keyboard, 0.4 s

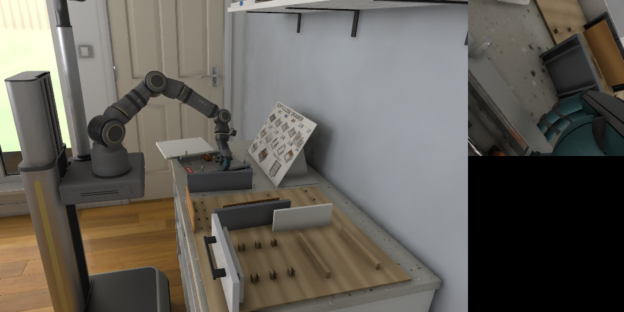R -41 581 1314, -26 96 8, 39 19 -90, 18, tips 11 24 104, 20 55 105, 6 56 105. Base. Camera 627, 1 37 93, 100 -2 0

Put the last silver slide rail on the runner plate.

> a1 f8 w1 x15 index 0 -1 -1
